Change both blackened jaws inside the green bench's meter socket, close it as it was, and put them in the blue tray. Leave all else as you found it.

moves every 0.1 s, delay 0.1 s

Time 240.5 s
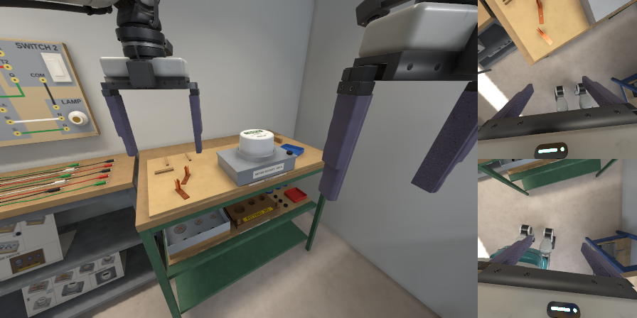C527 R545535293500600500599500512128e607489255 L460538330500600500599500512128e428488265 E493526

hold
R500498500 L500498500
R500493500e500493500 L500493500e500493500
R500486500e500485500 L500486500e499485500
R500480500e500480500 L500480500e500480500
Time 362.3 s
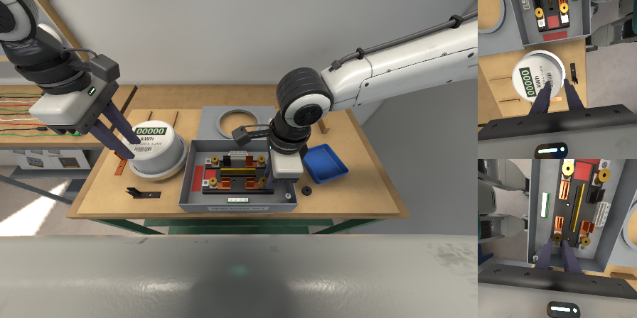C558 R519605296500600499498501600025e590513296 L434583307500600500501500400034e373523263 E500557

R473500498
R492500494
R517500493
R532500498
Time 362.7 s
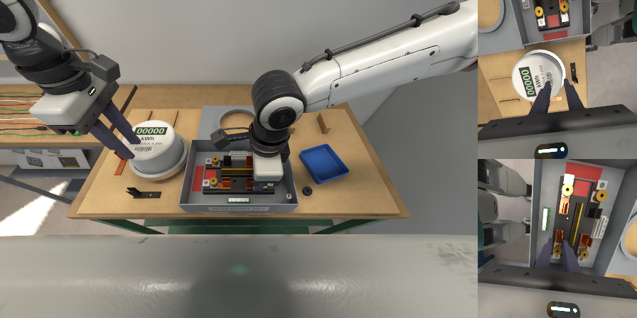C558 R515605295500600501499499600025e587513297 L434583307500600500501500400034e373523263 E500557

R527500502e526498488
R510500506
R492499505
R483500498
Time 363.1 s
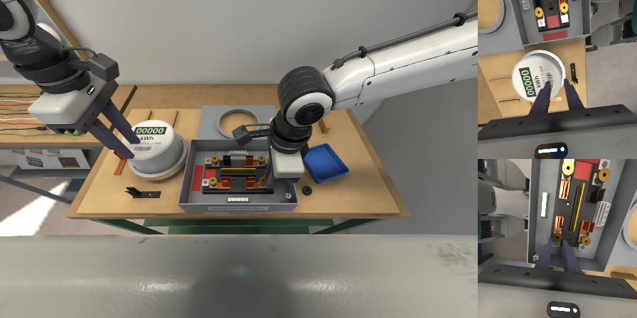C558 R520604296500600499498501600025e591513295 L434582307500600500501500400034e373523263 E500557

R486500498
hold
hold
R500500500
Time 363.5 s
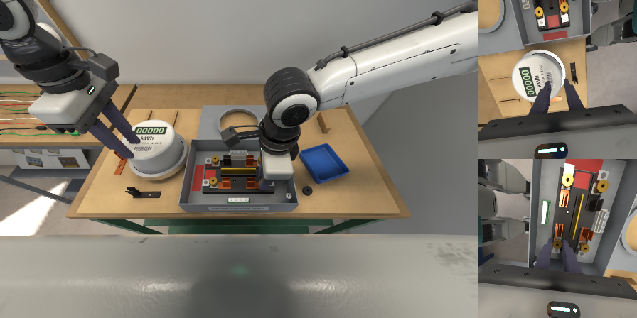C558 R517604295500600500499500600024e588513297 L434582307500600500501500400034e373523263 E500557

R498500501
R490500503
R484500504
R487500499
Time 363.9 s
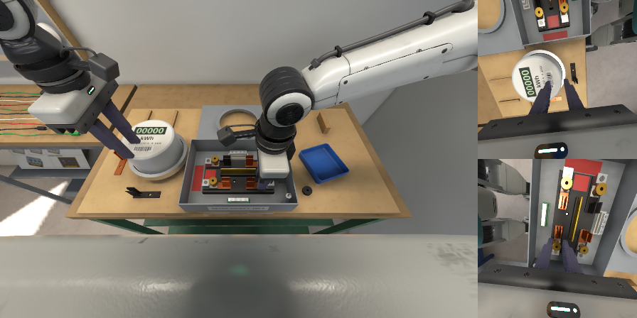C558 R513604296500600499499501600025e584513298 L434582307500600500501500400034e373523263 E500557

R498500493
R518500493
R532500498
R527501502e526498489
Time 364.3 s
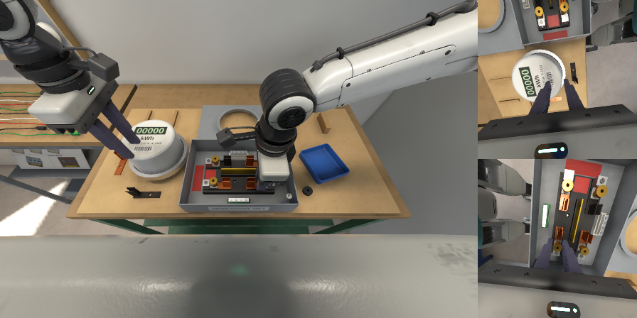C558 R519604295500600501499499600025e591513296 L434582307500600500501500400034e373523263 E500557

R509501506
R483500508
R467500502
R472500498
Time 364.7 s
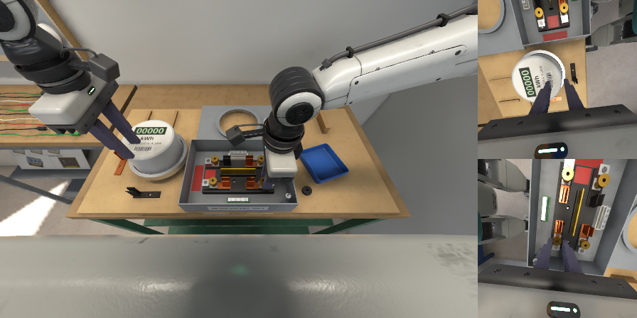C558 R515605296501600499498501600025e586513298 L434582307500600500501500400034e373523263 E500557

R492500494
R517500493
R532499498
R527500502
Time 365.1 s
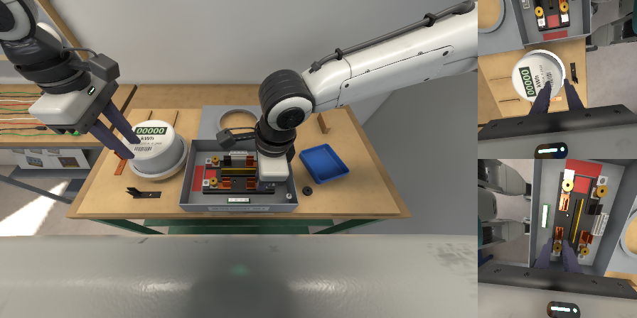C558 R519604295500600500499500600025e591513296 L434582307500600500501500400034e373523263 E500557

R509500507e507498496
R483500508
R467500503
R472499498
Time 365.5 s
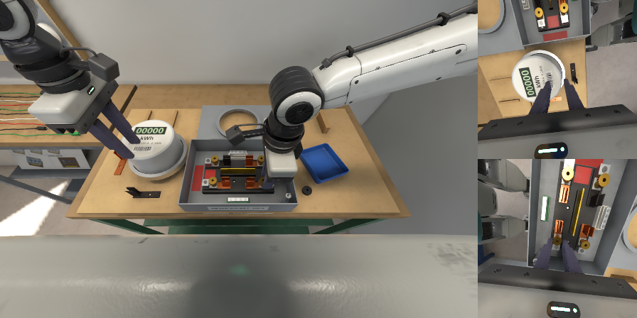C558 R515605296501600499498501600025e586513298 L434582307500600500501500400034e373523263 E500557

R489499494
R507500496
R516500502
R514501502
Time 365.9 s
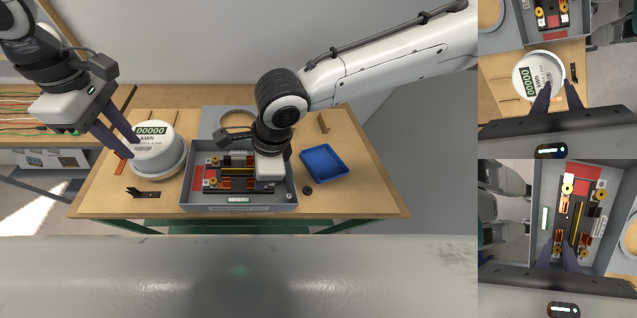C558 R516604295500600500499500600024e587513297 L434582307500600500501500400034e373523263 E500557

R506500501
hold
R500500500500500500476
hold
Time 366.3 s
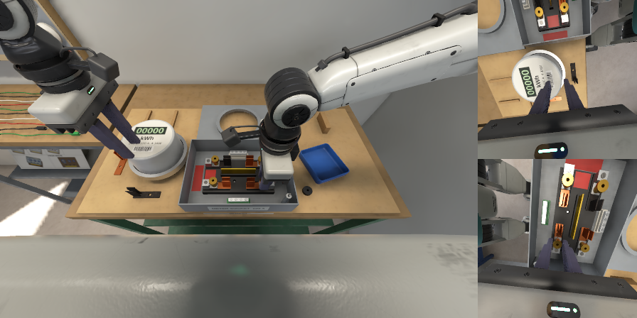C558 R517604295500600500499500600024e588513297 L434582307500600500501500400034e373523263 E500557

hold
hold
R500500500500504500500
R500500500500523500500e497494499
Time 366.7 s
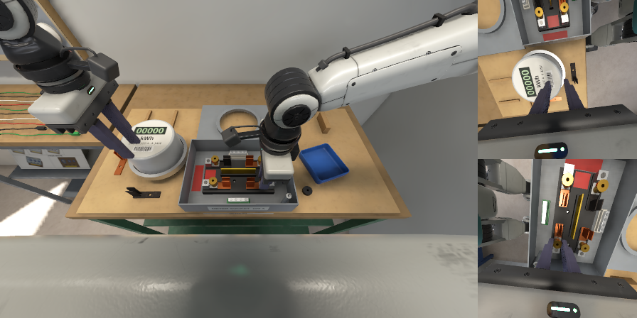C558 R517604295500600500501500600021e589513297 L434582307500600500501500400034e373523263 E500557

R500500500500543500500
R500500500500552500500
R500500500500554500500e497493499
R500500500500555500500
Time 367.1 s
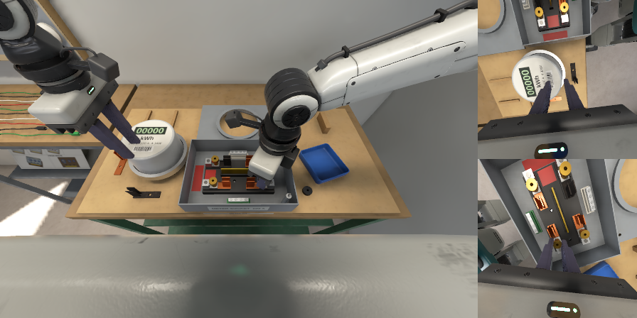C558 R517604295500600500565500576020e587510296 L434582307500600500501500400034e373523263 E500557

R500500500499556500500
R499500500499557501500e497492498
R499500500500557501500
R499500499500556500500
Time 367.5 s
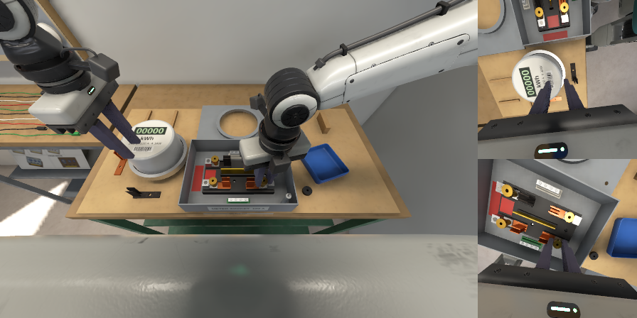C558 R517605296500600500600500494021e586507296 L434582307500600500501500400034e373523263 E500557

R499500499500553500500e496491498
R499500500500540501500
R499500501500524501500
R499500501500512500500
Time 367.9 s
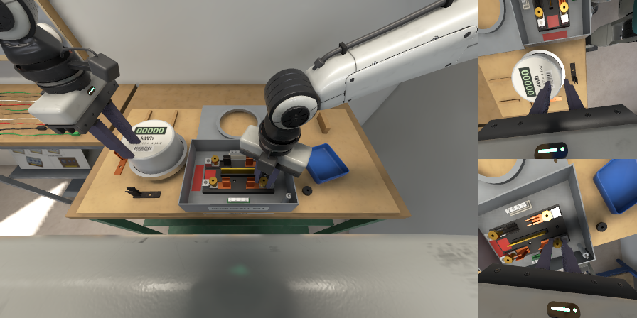C558 R517605295500600500586500449022e585505295 L434582307500600500501500400034e373523263 E500557

R499500501500504500500
hold
hold
R499500501500516500500
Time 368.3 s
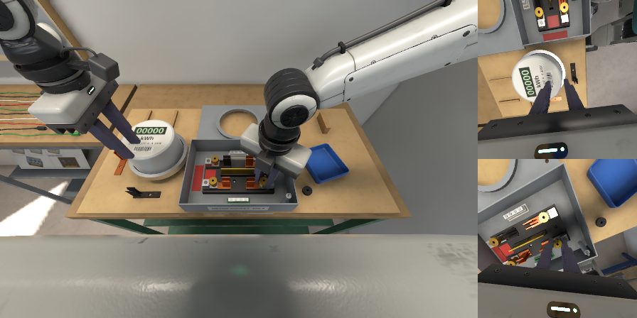C558 R517605295500600500584500446021e585504295 L434582307500600500501500400034e373523263 E500557

R499500501500530500500
R499500500500522501500
hold
R499500501500503500500
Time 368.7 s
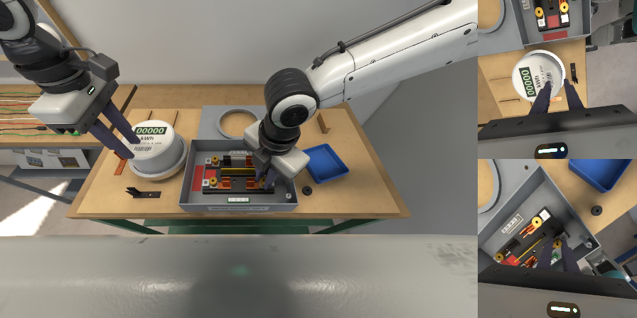C558 R517605295500600500566500425020e584504295 L434582307500600500501500400034e373523263 E500557

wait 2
R499500501500502500512
hold
R499499501
hold
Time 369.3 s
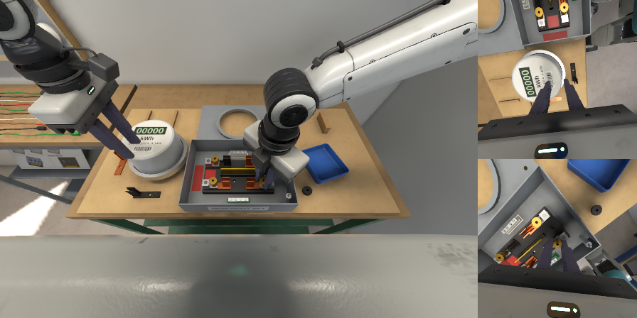C558 R517605295501600500566499425021e584504295 L434582307500600500501500400034e373523263 E500557

hold
hold
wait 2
R501499499
R501495499
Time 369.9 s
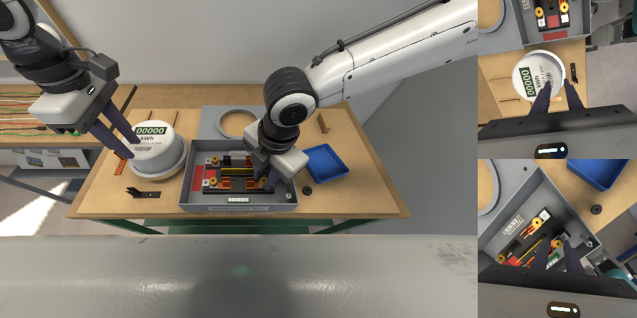C558 R517604296500600500565499424032e584504295 L434582307500600500501500400034e373523263 E500557

R499489500
R494483503500501500500e498489496
R487480507500503500500
R475484513500506500500
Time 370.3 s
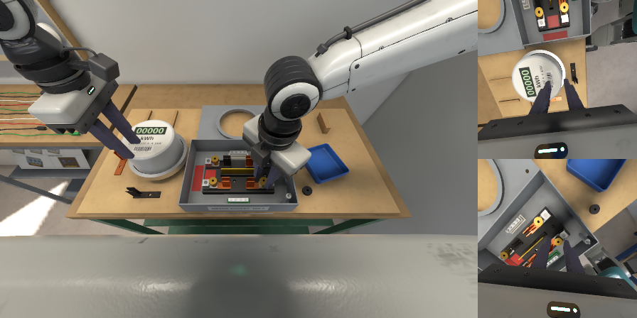C558 R515599296500600500564500423032e583500293 L434582307500600500501500400034e373523263 E500557

R464492519500509500500
R456498523500511500500
R453500524500512500500
R454500523501511501500e456507507
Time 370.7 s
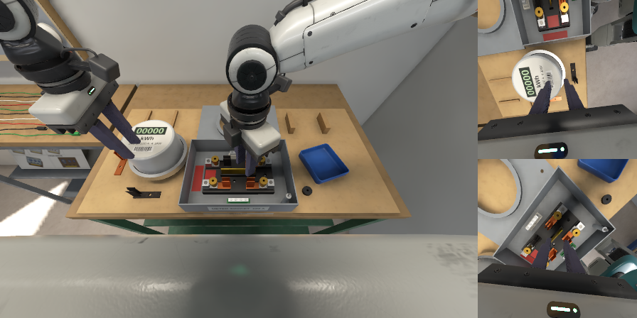C558 R499596305501600499552499415032e566502298 L434582307500600500501500400034e373523263 E500557

R458501521501510501500e460507504
R470503516501507501500e470507502
R482504510500504501500
R492502506501502501500
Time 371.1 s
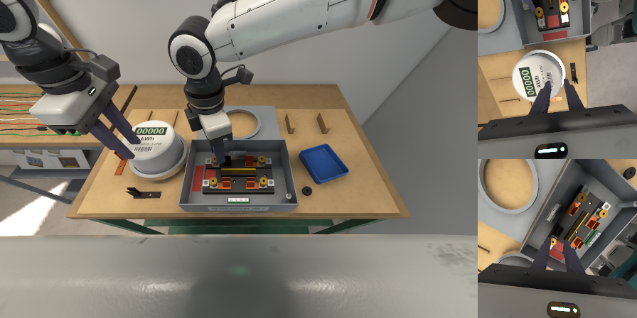C558 R483596312501600499541499409032e552505299 L434583307500600500501500400034e373523263 E500557

R498501502501501500500
R500501501
R500502501
hold
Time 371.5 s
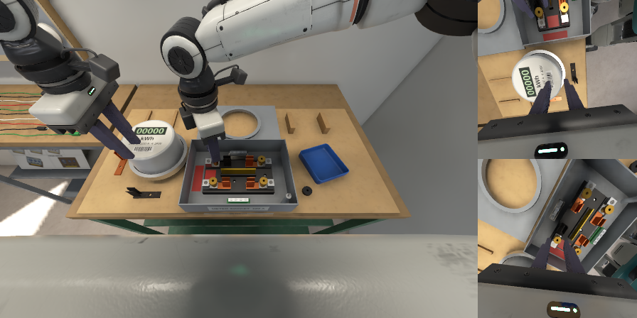C558 R482597313501600500539500408032e551506299 L434582307500600500501500400034e373523263 E500557

hold
hold
R500504499
R500509499
R500514499
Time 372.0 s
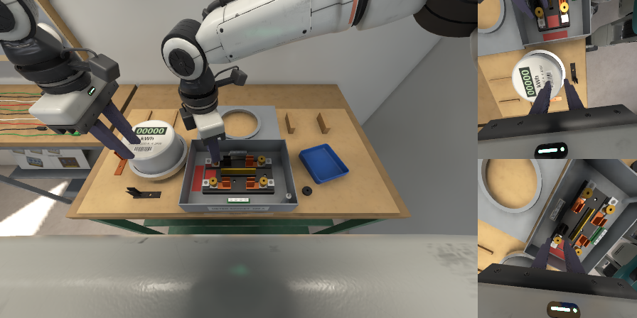C558 R482599313500600500539500408032e551507299 L434582307500600500501500400034e373523263 E500557

R500516500
R499513500
R500508500500500500468
R500504500
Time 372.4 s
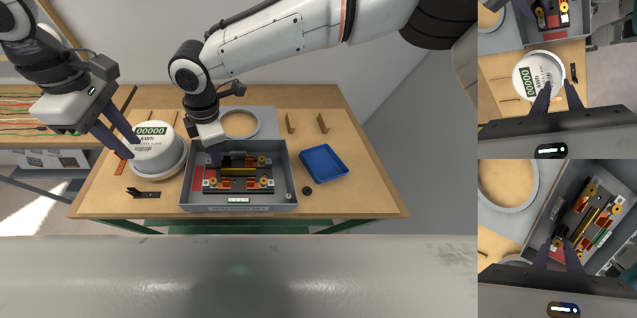C558 R482605313501600500539500408032e550509300 L434582307500600500501500400034e373523263 E500557

hold
hold
hold
hold
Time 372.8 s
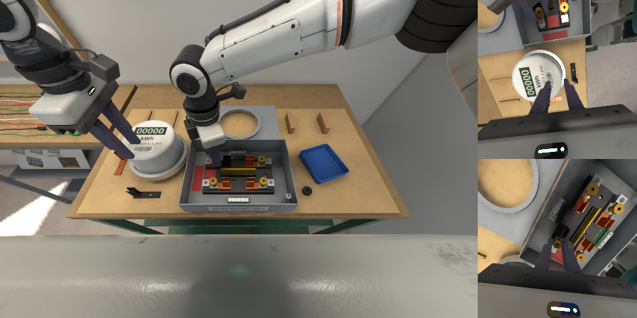C558 R482605313500600500539500408020e550510300 L434582307500600500501500400034e373523263 E500557

R500499500500496501500
R500499500500475500500
R500499500500453500500e503508503
R500499500500444500500
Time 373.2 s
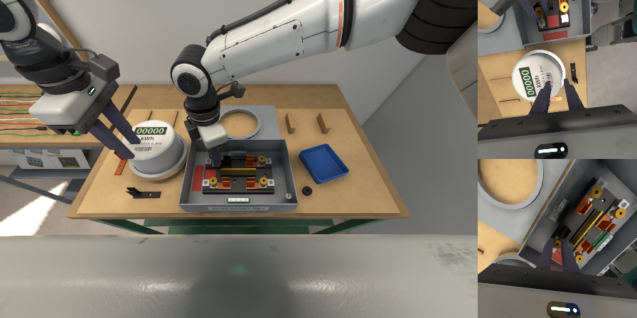C558 R482605313500600500569500428020e551512301 L434582307500600500501500400034e373523263 E500557

R500499500500442500500
R500499500500442500500e504509503
R500499500500442500500
R500499500500441500500e503508502
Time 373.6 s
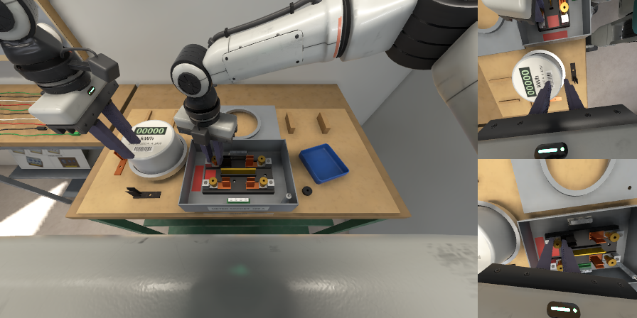C558 R482605313500600500600500495020e553516302 L434582307500600500501500400034e373523263 E500557

R500499500500441500500
R499500500500441500500e502508502
R499500500500442500500
R499500500500442500500
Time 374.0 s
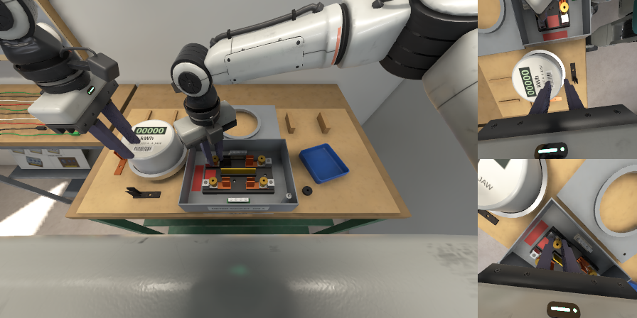C558 R482605313500600500567500574020e554520303 L434582307500600500501500400034e373523263 E500557

R499500500500444500500e501506501
R499500500501459500500
R499500500501477500510
R499500500500490500504
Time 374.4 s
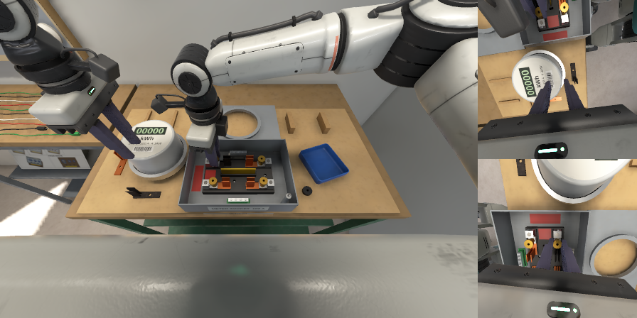C558 R482605313500600500501500600020e555522304 L434582307500600500501500400034e373523263 E500557

hold
hold
hold
hold
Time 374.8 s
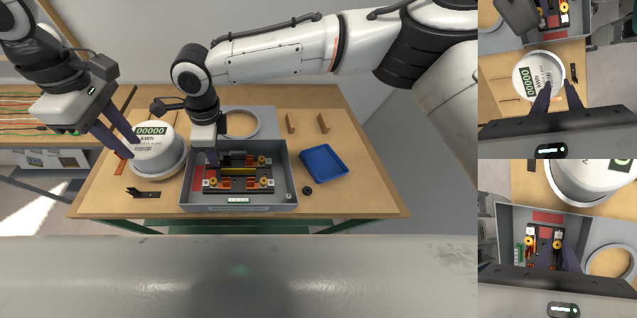C558 R482605313500600500499500600024e555522304 L434582307500600500501500400034e373523263 E500557

R499500499
R491500497
R484500496
R487500501
R497500506
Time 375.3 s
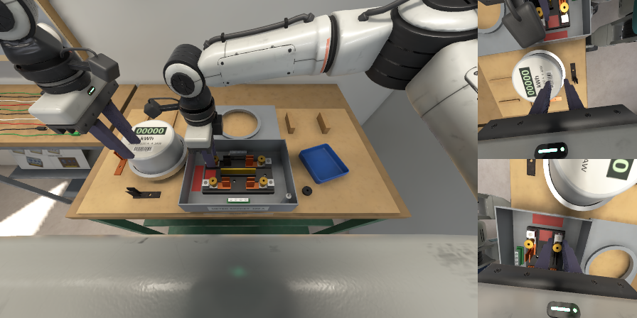C558 R478605312500600500499500600024e550523303 L434582307500600500501500400034e373523263 E500557

R518499507
R533500503e533493501
R528500498501500500500
R509500494
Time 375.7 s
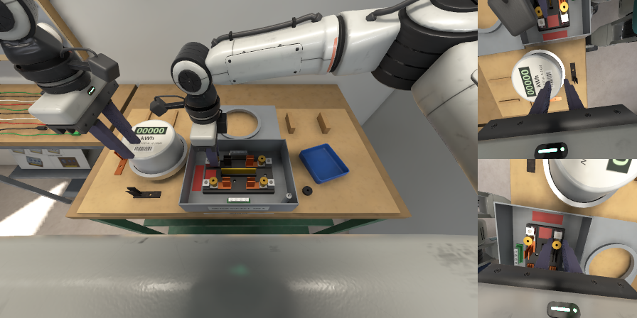C558 R485605314500600500499500600024e559521304 L434582307500600500501500400034e373523263 E500557

R483500493
R468499497
R473499501
R491500506
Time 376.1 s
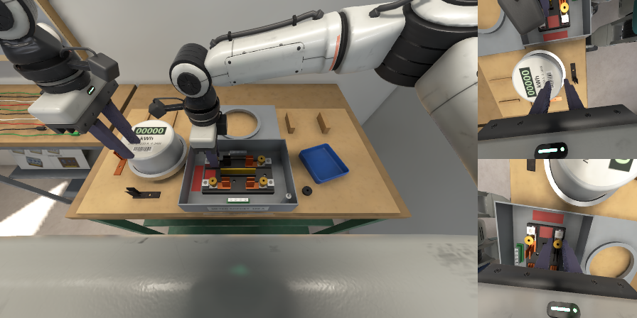C558 R478604312500600500499500600024e551522303 L434582307500600500501500400034e373522263 E500557

R517500508
R533500503e531496502
R528500498e527492500
R509500494e509494499
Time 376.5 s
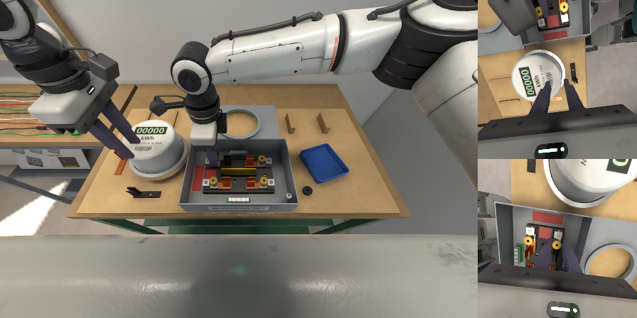C558 R485604314500600500499500600024e559521304 L434582307500600500501500400034e373523263 E500557

R483500493
R467499497
R473500502
R491500506
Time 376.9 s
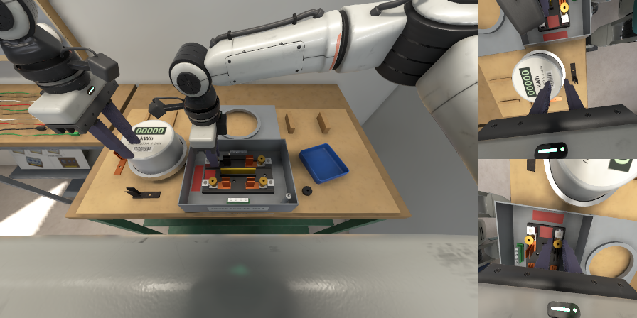C558 R478604312501600500499500600024e550522303 L434582307500600500501500400034e373522263 E500557

R517500507
R532500503
R528500498
R509499494
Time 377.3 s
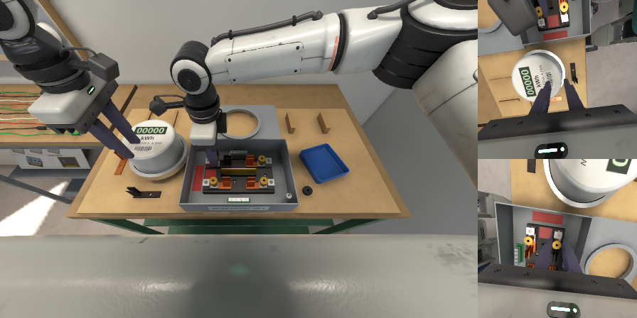C558 R485604313500600500499500600025e559522304 L434582307500600500501500400034e373523263 E500557

R483500494e483497499
R467500497e467500498
R473500501e475502498
R492500506
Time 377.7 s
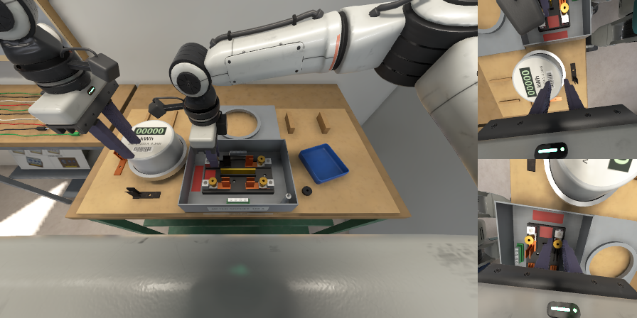C558 R478604312500600500499500600024e551522303 L434582307500600500501500400034e373523263 E500557

R517499508
R532500503
R528500498
R511500494
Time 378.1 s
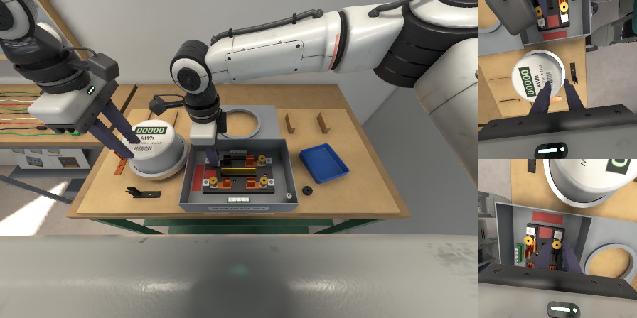C558 R485604314500600500499500600024e560521304 L434582307500600500501500400034e373523263 E500557

R492500496
R483500501
R486500502
hold
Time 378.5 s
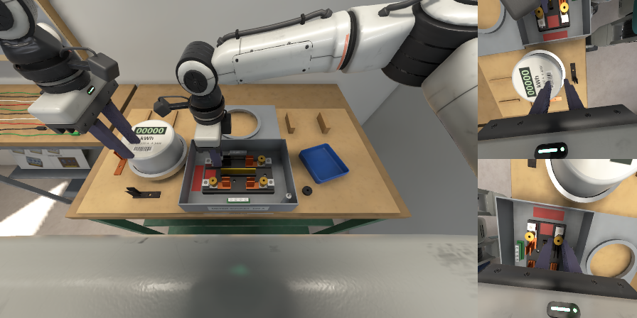C558 R482604313500600500499500600024e555522304 L434582307500600500501500400034e373523263 E500557

hold
hold
R491500497
R483500495e483497498
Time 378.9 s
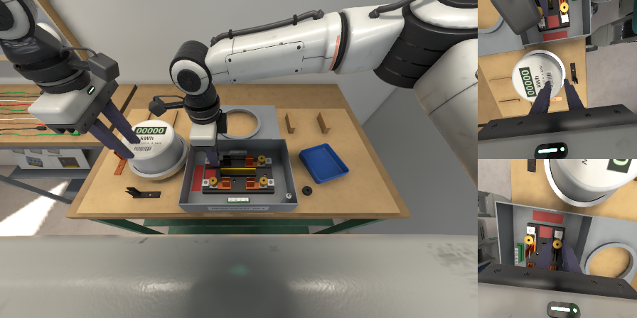C558 R482604313500600500499500600024e554522304 L434582307500600500501500400034e373523263 E500557

R486500501e486497498
R497499506e497501500
R518500508e517501502
R533500503e532497502
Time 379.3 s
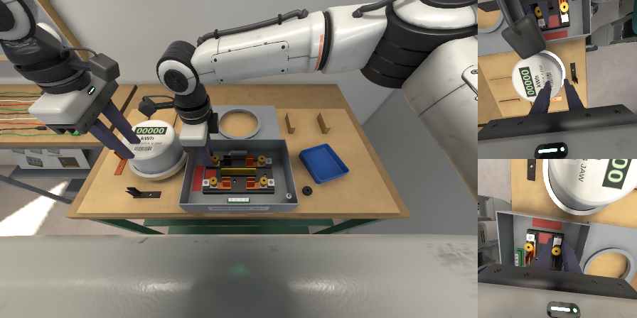C558 R478604314500600500499500600025e553522304 L434582307500600500501500400034e373523263 E500557

R528500498
R509500494
R483500493
R467499497
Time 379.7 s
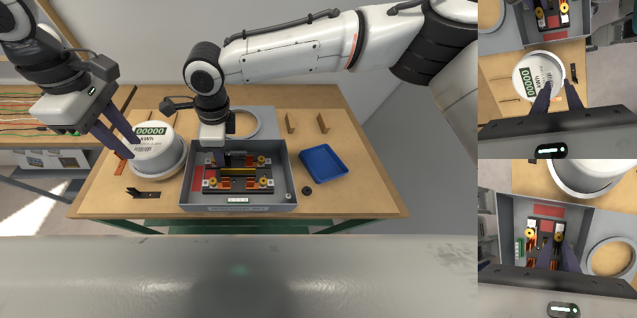C558 R485604312500600500499500600025e557521304 L434583307500600500501500400034e373523263 E500557

R473500502
R492500506
R517499507
R532500503e531494501
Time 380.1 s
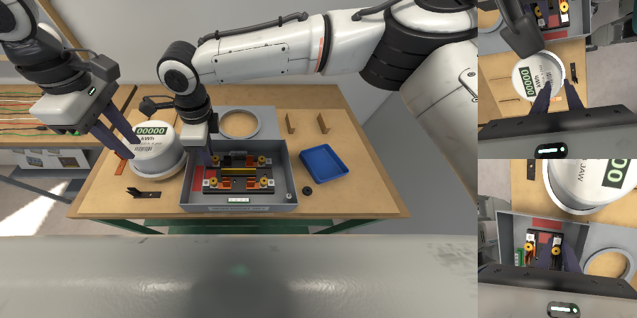C558 R478604314500600500499500600025e553523304 L434583307500600500501500400034e373523263 E500557

R528500498
R510500494
R492500496
R483498502500504499508
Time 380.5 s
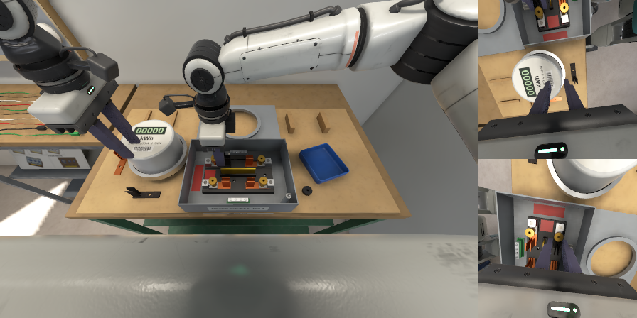C558 R486603312500600500499500600024e558521304 L434582307500600500501500400034e373523263 E500557

R486489502500524500500
R495481501500546500500e496483496
R500485500500556501500e501482496
R501495500500558500500e499488497
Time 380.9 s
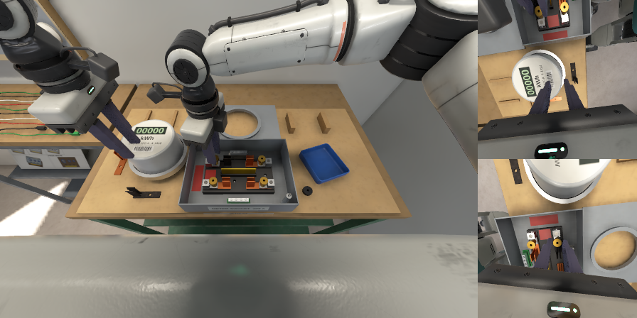C558 R482598313500600500544500590032e555516303 L434582307500600500501500400034e373522263 E500557

R500501500499558500500e498492498
R499500500500558500500
R500500500500559500500
R500500500500559501500e498489496
